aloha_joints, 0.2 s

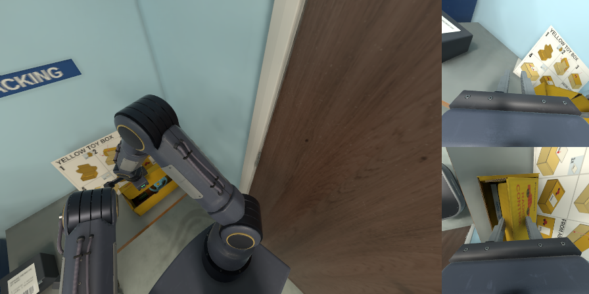R joints -29 49 -22 100 -25 21 -50, 540 -110 161, 33 -3 -94, 94 -9 33, 44. L joints -36 87 -40 126 17 -88 63, 507 161 133, 97 -4 -23, 9 -83 55, 23. Torso joints 566. Base. Camera 21 -62 827, 41 -51 -75, -78 -62 0
[-0.634, 1.516, -0.705, 2.205, 0.291, -1.536, 1.093, 0.21, -0.510, 0.853, -0.387, 1.748, -0.431, 0.373, -0.872, 0.40, 0.566, 0.000, 0.000, 0.000]

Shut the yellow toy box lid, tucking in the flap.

[-0.423, 1.439, -0.777, 2.226, 0.051, -1.611, 1.350, 0.21, -0.758, 0.999, -0.676, 1.922, -0.452, -0.018, -0.673, 0.39, 0.566, 0.000, 0.000, 0.000]
